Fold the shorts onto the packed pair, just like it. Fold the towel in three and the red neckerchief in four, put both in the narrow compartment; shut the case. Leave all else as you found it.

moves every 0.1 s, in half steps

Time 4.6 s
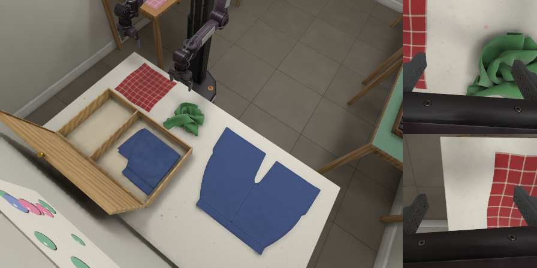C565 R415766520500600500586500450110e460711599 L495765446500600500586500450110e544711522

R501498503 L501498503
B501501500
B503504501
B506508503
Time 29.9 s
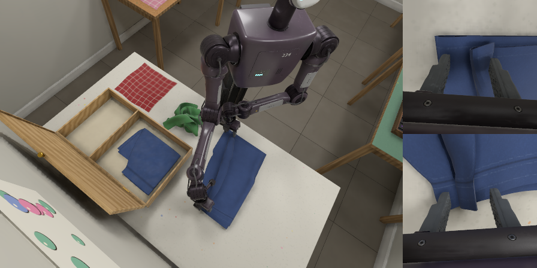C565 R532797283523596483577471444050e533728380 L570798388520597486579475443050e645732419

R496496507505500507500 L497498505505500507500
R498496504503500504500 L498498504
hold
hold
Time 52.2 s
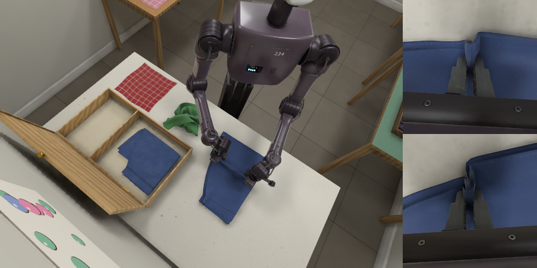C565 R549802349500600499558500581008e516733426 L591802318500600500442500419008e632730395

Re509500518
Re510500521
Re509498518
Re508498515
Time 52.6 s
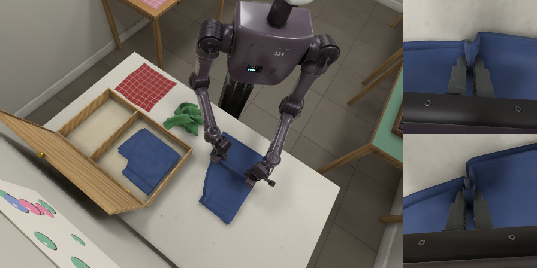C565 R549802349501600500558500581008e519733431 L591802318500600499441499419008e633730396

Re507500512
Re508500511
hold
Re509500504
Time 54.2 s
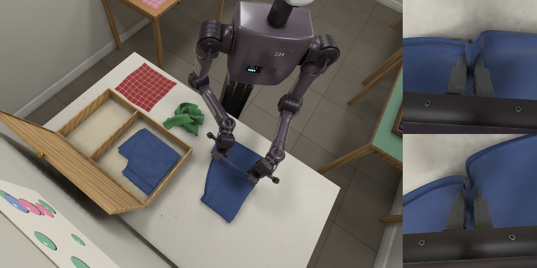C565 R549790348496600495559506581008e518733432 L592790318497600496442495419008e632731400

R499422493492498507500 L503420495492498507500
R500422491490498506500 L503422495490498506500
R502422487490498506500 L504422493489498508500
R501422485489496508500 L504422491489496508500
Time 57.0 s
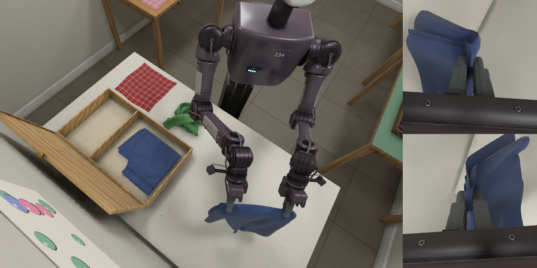C565 R544710270495575434506566575008e520716379 L596710266495575434494434425008e635717371

R499492493497498501500 L499494497
R499494502
hold
hold
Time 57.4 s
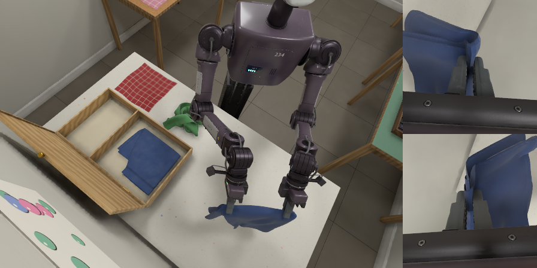C565 R544710269495575434505566575008e521716378 L596709266495574433494433426008e636716370

hold
hold
R499498502
hold
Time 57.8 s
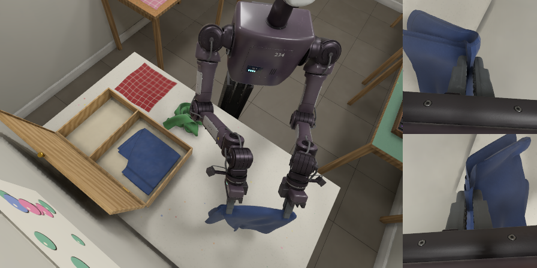C565 R544710269495575434505566575008e521716378 L596710266495574433494433426008e636716370

hold
hold
hold
hold
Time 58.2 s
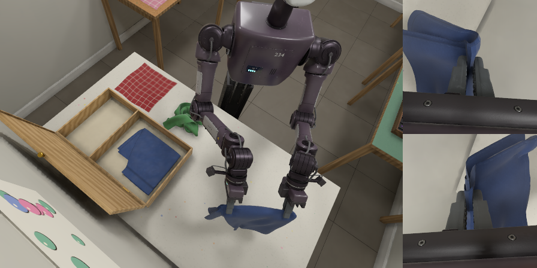C565 R544710269495575434505566575008e521716378 L596709266495574433494433426008e636716370

hold
hold
hold
B499498496
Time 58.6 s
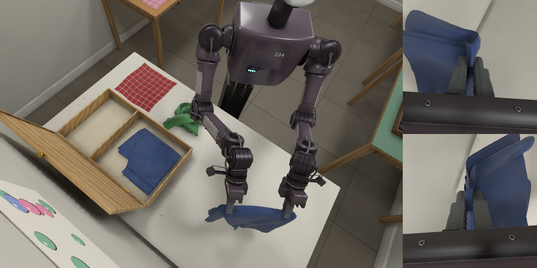C565 R544710269495575434505566575008e521716378 L596710266495574433494433426008e636716370

B497491486
B495482472
B492474458
B489467447
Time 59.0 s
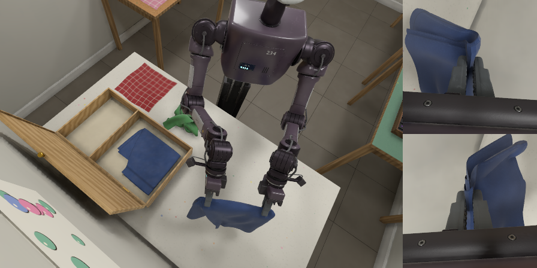C565 R519710277488575435513566574008e509716386 L570710269488574434487433427008e623716369

B486462438
B485458432
B484456429
B484456429
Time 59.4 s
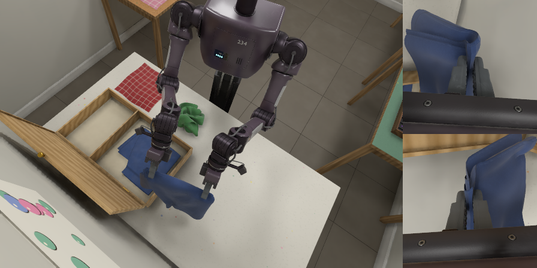C565 R467710304474575439528566569008e482716411 L515709285475574438471433431008e591716371

B484458431
B486462436
B488466445
B490472455
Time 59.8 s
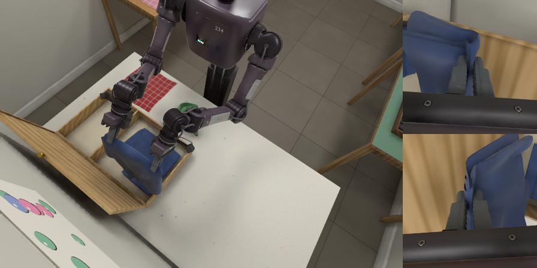C565 R428710336464575445541566563008e462716440 L471709308464574444459433438008e560716379

L509498495500500500500 B493480467
B496488480
hold
hold
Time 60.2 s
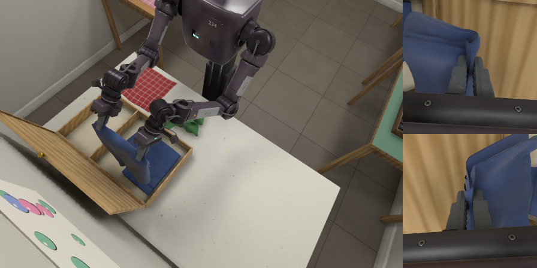C565 R419710346461575446544566561008e457716450 L461709315461574446456433440008e550716383

hold
hold
R498498508498502499500
hold
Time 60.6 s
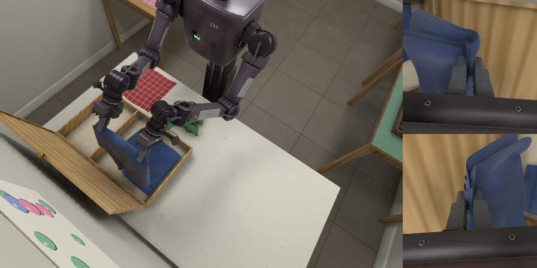C565 R419710345461575447544566561008e457716450 L462709315461574446456433440008e550716383

hold
hold
hold
hold
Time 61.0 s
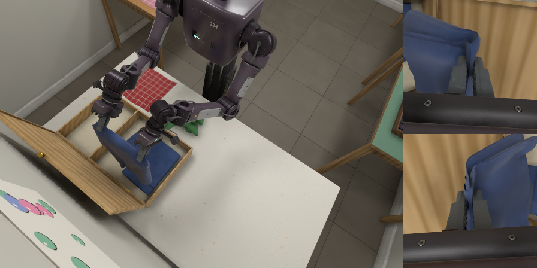C565 R419710345461575447544566560008e457716450 L461709315461575446456433440008e550716383

hold
hold
hold
hold
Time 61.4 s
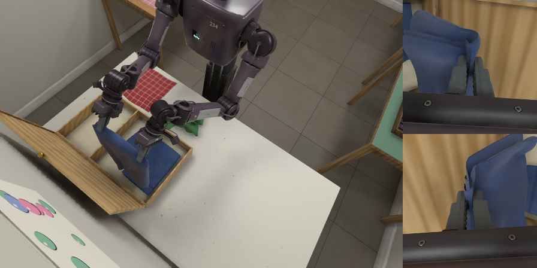C565 R419710345461575447544566560008e457716450 L461709315461574446456433440008e550716383

hold
hold
hold
hold
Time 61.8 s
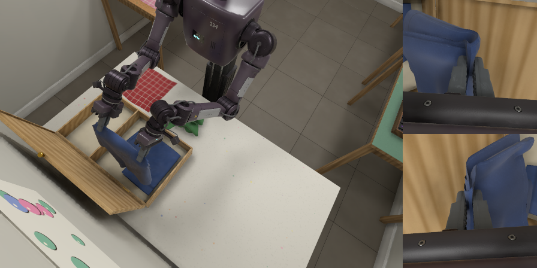C565 R419710345461575447544566560008e457716450 L461709315461574446456433440008e550716383

hold
hold
hold
hold
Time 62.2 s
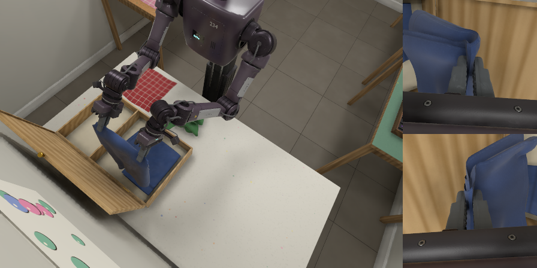C565 R419710345461575447544566560008e457716450 L461709315461574446456433440008e550716383

hold
hold
hold
hold
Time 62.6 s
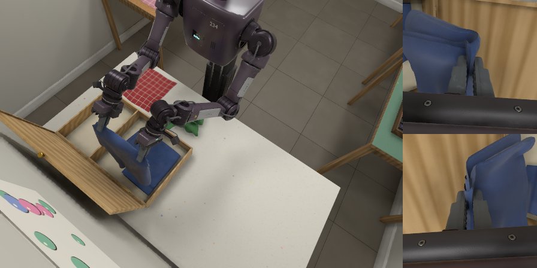C565 R419710345461575447544566560008e457716450 L461709315461574446456433440008e550716383

hold
hold
hold
hold
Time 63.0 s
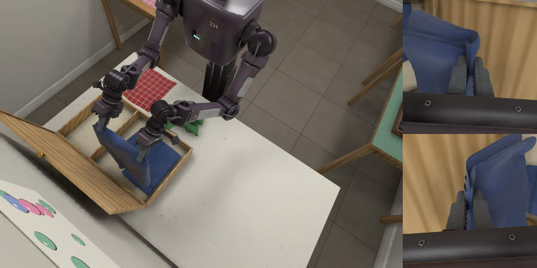C565 R419710345461575447544566560008e457716450 L461709315461574446456433440008e550716383

hold
hold
hold
hold
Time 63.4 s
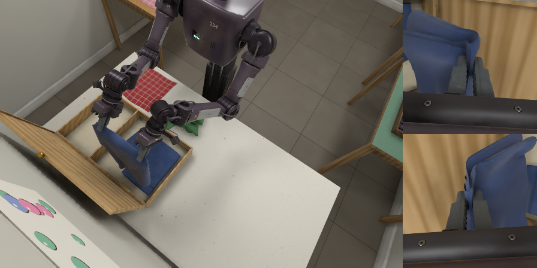C565 R419710345461575447544566560008e457716450 L461709315461574446456433440008e550716383

hold
hold
hold
hold
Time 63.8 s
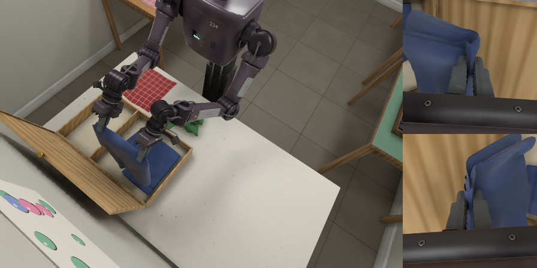C565 R419710345461575447544566560008e457716450 L461709315461574446456433440008e550716383

hold
hold
hold
hold
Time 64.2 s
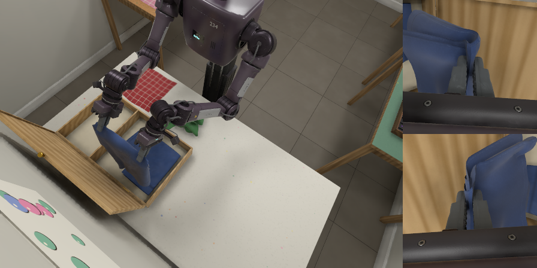C565 R419710345461575447544566560008e457716450 L461709315461574446456433440008e550716383

hold
hold
hold
L501498503
R500500500 L500500500
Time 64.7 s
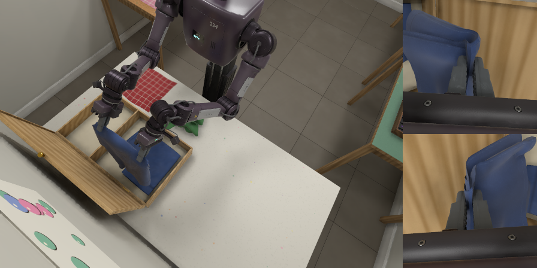C565 R419710345461575447544566560008e457716450 L461709315461575446456433440008e550716383

R496502498 L497504496
R493508492497500501500 L493512492
R490514488 L489518486
R486524484 L486522482499500502500
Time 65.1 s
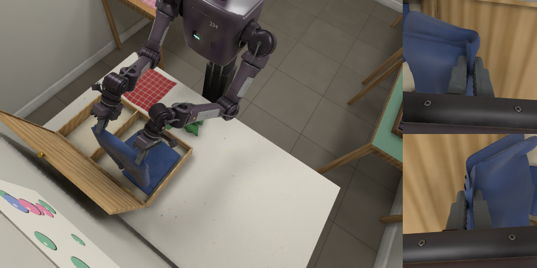C565 R418712343460574446544567560008e457716450 L460712313461575446456433440008e550715382

R485528481 L485528481
R485530481 L484530483
R486530484 L486530484
R488532488 L489532486
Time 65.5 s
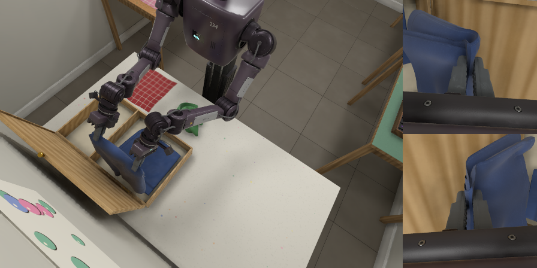C565 R414720338460574446544567560008e458715448 L456720308461574446456433440008e549714381

R492534489 L492536489
R493536492 L494536490
R493538492 L495536493
R495538493 L495538493
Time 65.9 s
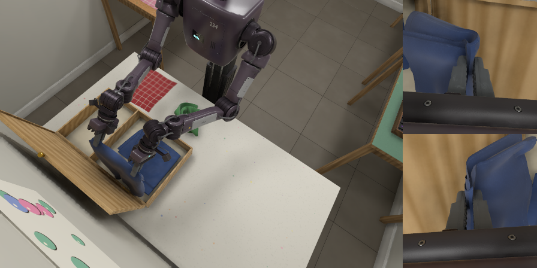C565 R411728335460574446544567560008e459716448 L454728305461574446456433440008e550714380

R497538496 L495540496500500500500
R499538502 L500538500
R505538509500500500500 L507536508500500500500
R512530517501500498500 L514532518501500498500
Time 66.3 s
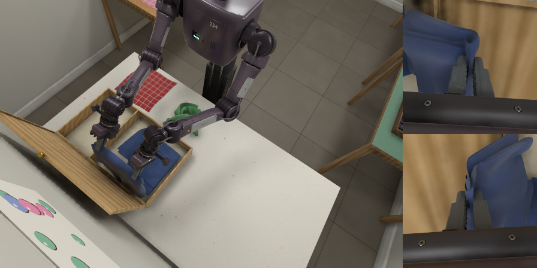C565 R411738335461574446544567560008e460717449 L453738304461575446456433440008e551715381

R519526525501500498500 L519526525503500499500
R519524529503500499500 L522524528503500499500
R519526529504500497500 L521524530504500497500
R520526528504500497500e516512512 L519526529504500497500
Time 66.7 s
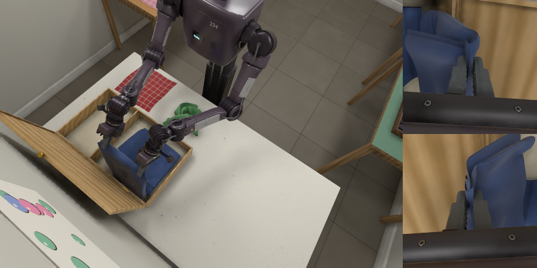C565 R415744340462576448544565562008e462721454 L457744310462576448455435438008e556719384

R518528527504500497500 L518528527504500497500
R520528528504502495500 L519528525504500495500
R520526528504502495500 L521528526504500495500
R518526527504500497500 L520528528504500497500
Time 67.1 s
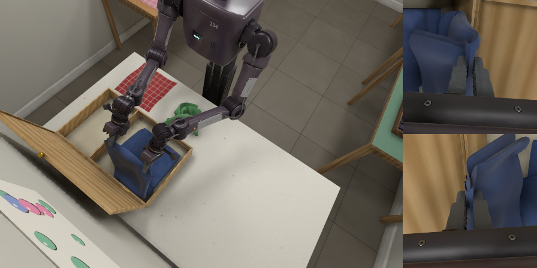C565 R419750345464579450546562564008e465724459 L461750315464579450454438436008e559722387

R520528528504500497500 L520526528504500497500
R520526528506500496500 L520526528506500496500
R518526527506500496500 L520526528507500495500
R516524526504500495500 L517522524504500495500
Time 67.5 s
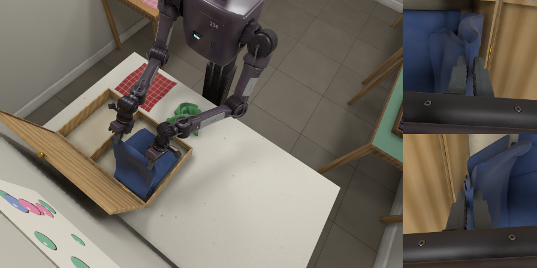C565 R423757352466582454548558566008e467726463 L465757321466582454452443433008e563724390

R515520523504500495500 L514520520504500497500
R512512517504502497500 L513514515504500497500
R506506510 L508508511
R502502505501500498500
